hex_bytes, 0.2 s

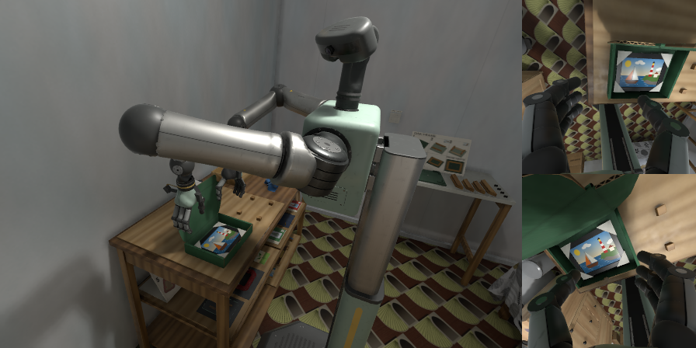R -108 583 991, -8 99 -7, 72 11 68, 84, tips 0 -53 145, 23 49 147, 0 49 146, -23 48 147. L -216 567 775, 6 99 13, 41 -14 90, 84, tips 0 53 145, 23 -48 147, 0 -48 147, -23 -48 147. Base. Camera 798, 3 43 90, 100 -6 0

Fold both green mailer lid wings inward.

8CC8B275A8417AD4F265980080D8098007DD8008007EC8008007E88008028058028008008005EB80081280680081D7FF80081D7FF80081D7FF800800800
